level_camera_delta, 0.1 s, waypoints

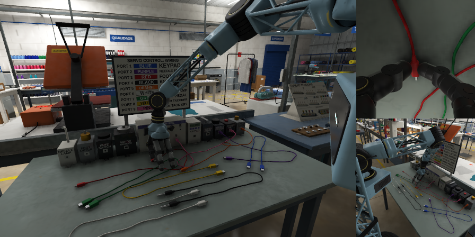R -120 427 744, -12 99 -9, 61 0 -79, 7, tips 0 -18 175, 30 107 170, 0 13 177, -30 108 169. Camera 451, 0 30 95, 100 1 0

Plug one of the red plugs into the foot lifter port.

R500500500500499500493t500516493i500494503m500478489r500492505
